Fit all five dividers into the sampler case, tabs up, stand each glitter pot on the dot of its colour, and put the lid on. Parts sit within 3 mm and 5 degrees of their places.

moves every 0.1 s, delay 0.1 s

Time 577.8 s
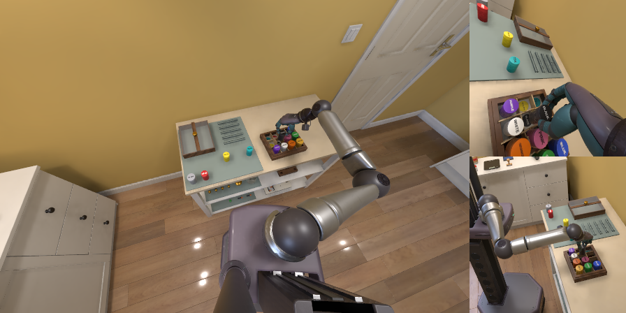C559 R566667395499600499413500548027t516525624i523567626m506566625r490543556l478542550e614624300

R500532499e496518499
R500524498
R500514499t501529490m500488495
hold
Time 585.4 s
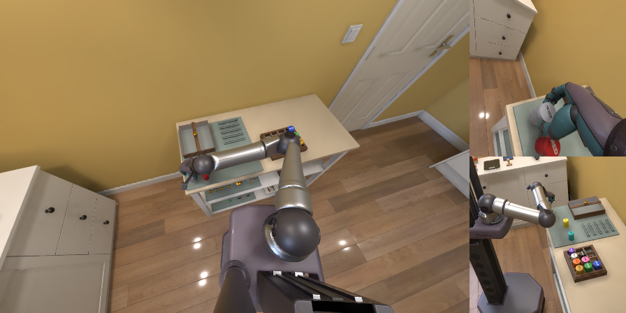C559 R442676333500600501414500552033t515522624i524570625m507570625r490540560l479539554e553626346

R547476526e554487488
R557488532e566493480
R561495534r500501499l500501499e568497473
R562498535500499500500e565499468
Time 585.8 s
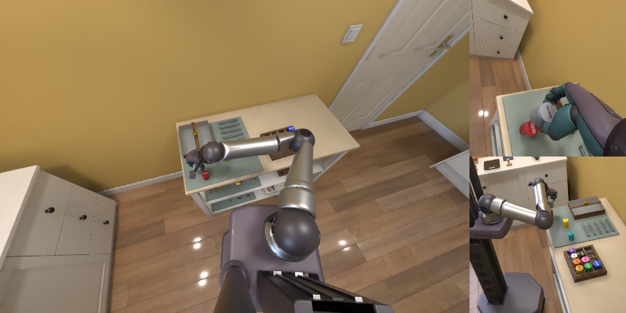C559 R455665341500600500414500551033t515522624i524570625m507570625r490541557l479540552e567621343

R562499535e562500464
R562499535r499501499l500501499e556500462
R562499535e550499461
R562499535e544501461
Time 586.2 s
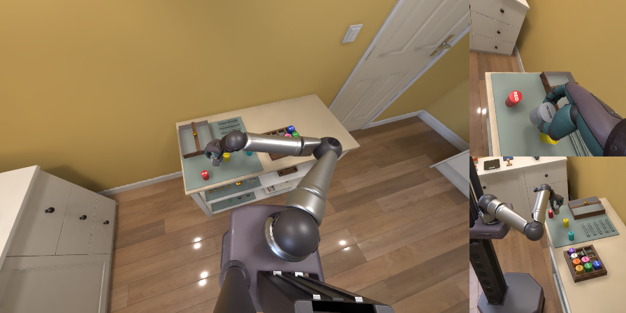C559 R475665353500600500414500551033t515522624i524570625m507570625r490542557l478541551e588621332

R562499536e539501462
R561499536e533503464
R561499535e527504467
R561499535499499500500e523504470
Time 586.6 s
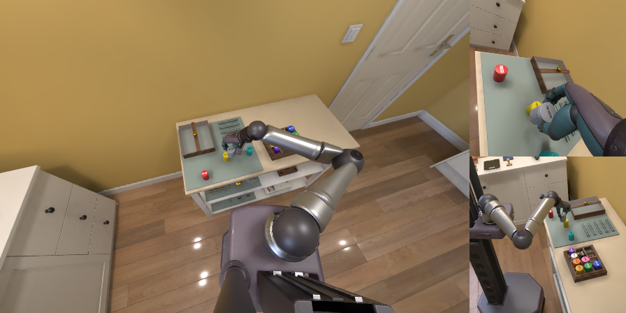C559 R496665365500600500414500551033t515522624i524570625m507570625r490542556l478542551e602621319

R561499535e518506474
R561499536e514507478
R561499535e511505482
R561499535e508504486
